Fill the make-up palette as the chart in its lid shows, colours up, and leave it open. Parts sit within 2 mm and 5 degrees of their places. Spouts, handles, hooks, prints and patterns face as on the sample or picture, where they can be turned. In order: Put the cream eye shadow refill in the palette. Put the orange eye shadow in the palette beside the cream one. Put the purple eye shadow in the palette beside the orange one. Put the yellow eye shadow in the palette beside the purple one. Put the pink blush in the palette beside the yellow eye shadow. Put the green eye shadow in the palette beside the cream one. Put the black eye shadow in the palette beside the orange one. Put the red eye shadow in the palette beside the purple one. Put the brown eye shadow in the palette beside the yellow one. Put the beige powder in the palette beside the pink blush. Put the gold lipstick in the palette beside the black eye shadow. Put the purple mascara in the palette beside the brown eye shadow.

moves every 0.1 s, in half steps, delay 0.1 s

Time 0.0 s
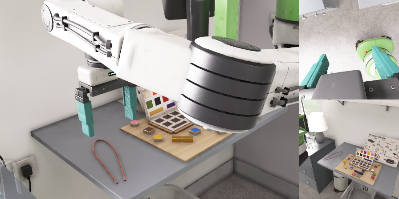C522 R478583417500600500576500565094e522536348

hold
B503498500
B511493500
B520487500
B528482500
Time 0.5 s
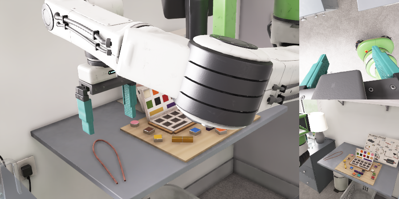C522 R477583422500600500576500565094e521536353

B533479500
B533478501
B530480501
B524484500
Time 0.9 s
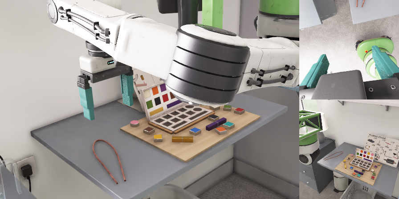C522 R475583439500600500576500565094e519536370

B515490500
hold
hold
hold
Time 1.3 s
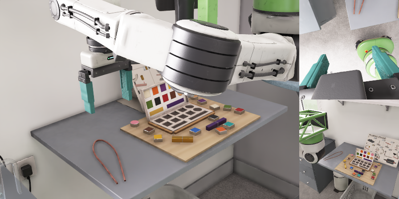C522 R475583443500600500576500565094e518536374

hold
hold
Re491520502
Re488538499
R500500500500500500460e485544500
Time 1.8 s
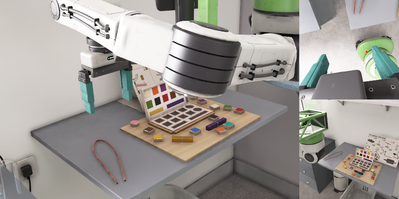C522 R475583443500600500576500565094e518537374

R501508502500496500460e485546502
R502522507500488500460e487542503
R507540514500482500460
R513556522500478500460
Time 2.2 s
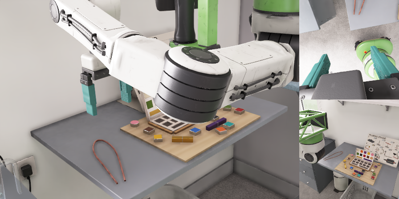C522 R475586444500600500572500569079e514548375

R523570539500476500461
R535576556500476500500
R544574571500476500500
R550564579500476500500e455524540
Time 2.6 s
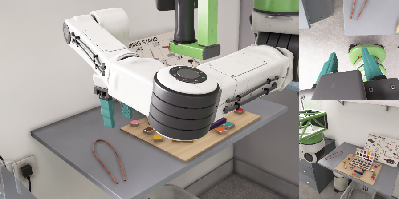C522 R481601454500600500559500581043e509557379

R555552584500476500500
R559544585500476500500e447540563
R561538587500476500500e444560577
R562534590500476500500e444566591
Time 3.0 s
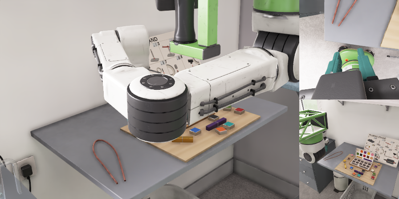C522 R493612472500600500544500590036e498565392

R562528592500476500500e446550600
R563524592502474500500e449514603
R563522592502474500500e453498606
R563520592500476498500e459496615
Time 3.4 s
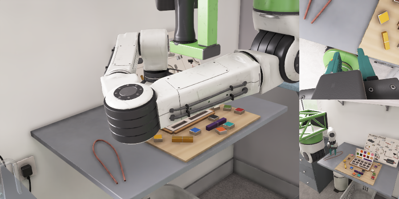C522 R506619491499600500527500596036e487570415

R563516594500476498500e465496621
R563516594502476500500e478502630
R563514594502474500500e488510631
R565514595500474500500e496512631
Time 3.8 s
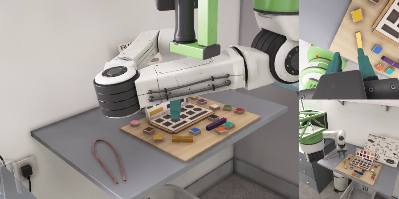C522 R520622511500600500509500600036e481571442

R563512594500476500500
R563512594502476500500
R563512594502476500500
R563512594500476498500e531508613
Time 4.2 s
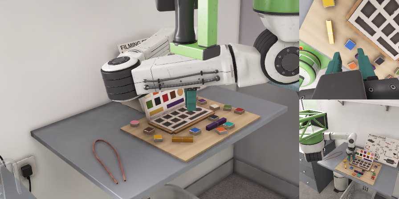C522 R532625529500600499493501600036e483573463

R561512594502476499500
R559514595502476500500
R558516597502476500500
R558520597502476500500e557504595
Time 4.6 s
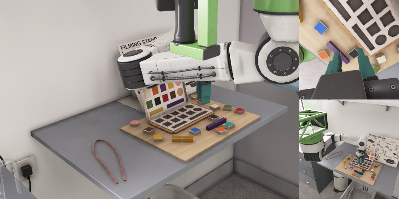C522 R547628552500600499473501596036e495576492

R551524591502476500500
R543528583502476500500
R531530566500478500500
R517528548502480500500
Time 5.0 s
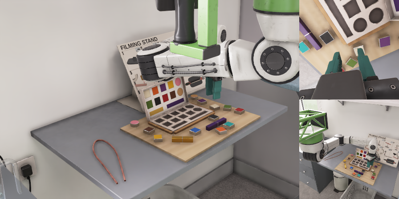C522 R558634570500600499457501590036e507578508

R505522528502486500500
R501514513
R501508502
hold
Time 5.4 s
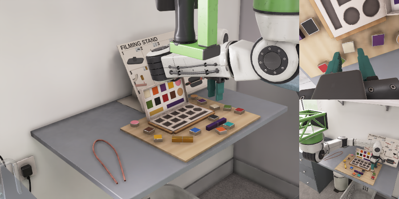C522 R559638576500600499449500586036e510580510

hold
hold
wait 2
R498498500
hold
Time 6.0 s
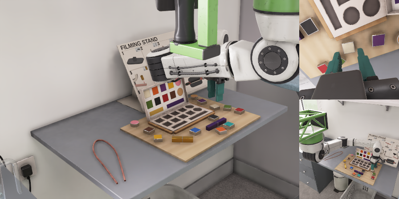C522 R559638575500600500450500586036e509580510

hold
R500502498
R500514498
R499526496500498498500
R499532498
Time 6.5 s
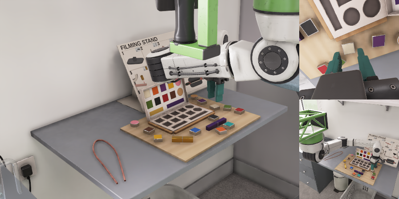C522 R559640575500600500449500586036e509582509

R499532498
R500526498
R500518500
R500508500
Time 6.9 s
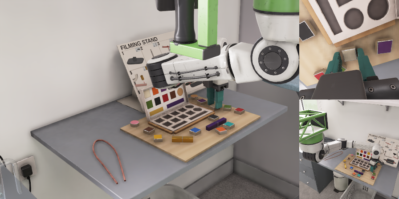C522 R559646575501600500449500586036e510585508

hold
hold
R500498500500500500488
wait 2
R500500500
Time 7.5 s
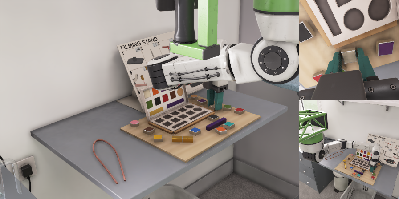C522 R559647575501600500449500586036e510586508

hold
hold
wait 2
R500488500
R498478500
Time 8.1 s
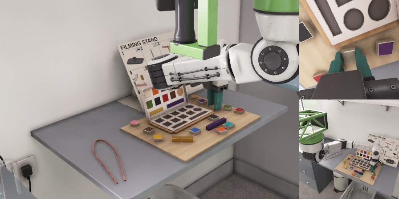C522 R559647575501600500449500586029e510585508

R487474495500510500500
R472478487500522502500
R458480479500532500500
R449486475500538500500
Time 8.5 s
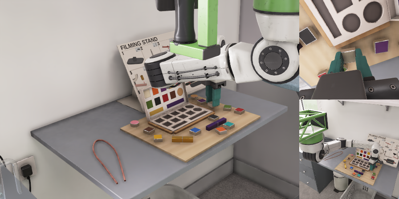C522 R556642574500600500456500590029e507583507

R441490473500538500500
R441492473500538500500e465486458
R441494473500538500500e467484459
R441494471500538500500e469484459
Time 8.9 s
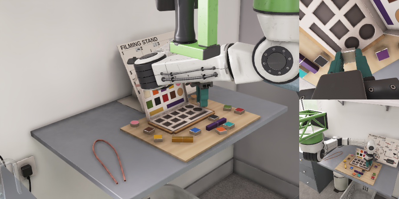C522 R542640567500600500486500599029e498580496

R441496471498538500500
R441496473500540500500
R441498473500540500500
R441500473500538502500
